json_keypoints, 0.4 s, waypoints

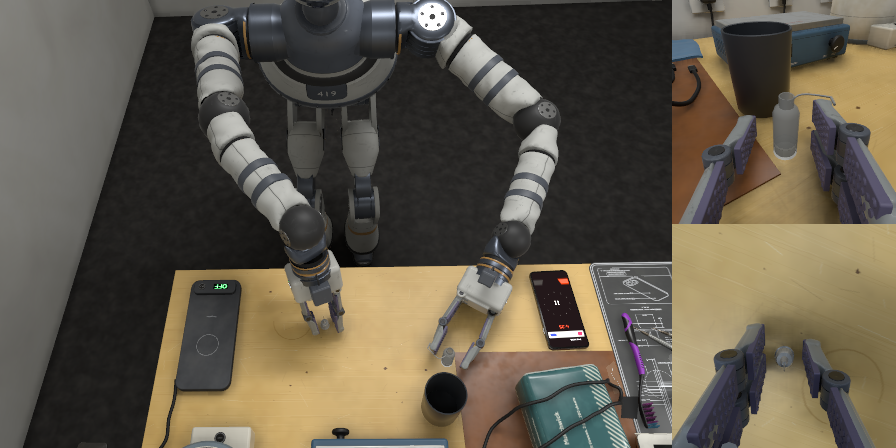R 622 1 26, 24 10 -97, 36 -93 0, 30. L 682 222 30, 82 -52 -25, -54 -84 -1, 44. Camera 1020 60 936, -55 -4 -83, 0 100 -4
{"right": {"points": [593.2, -10.7, 141.9, 613.3, 24.3, 26.1, 631.2, -22.4, 25.9]}, "left": {"points": [583.7, 284.1, 60.0, 664.6, 194.8, 29.6, 699.0, 248.8, 30.1]}}

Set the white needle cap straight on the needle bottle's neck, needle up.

{"right": {"points": [593.2, -9.4, 142.5, 616.4, 15.5, 26.4, 627.7, -13.4, 26.6]}, "left": {"points": [582.1, 284.5, 60.2, 670.5, 207.4, 29.6, 689.0, 236.0, 30.1]}}
